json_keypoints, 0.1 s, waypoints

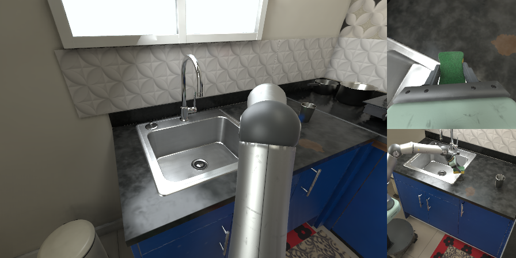R 529 -470 910, 30 -50 -81, -86 -51 -1, 54. Base. Camera 15 113 1316, 78 -35 -51, -41 -91 0
{"arm": {"points": [492.8, -409.3, 1007.1, 560.9, -450.8, 910.1, 497.6, -488.4, 909.7]}, "base": [0.0, 0.0, 0.000]}

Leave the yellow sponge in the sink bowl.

{"arm": {"points": [547.3, -290.2, 997.0, 624.1, -310.2, 900.0, 576.1, -363.9, 899.8]}, "base": [0.4, 0.0, 0.000]}
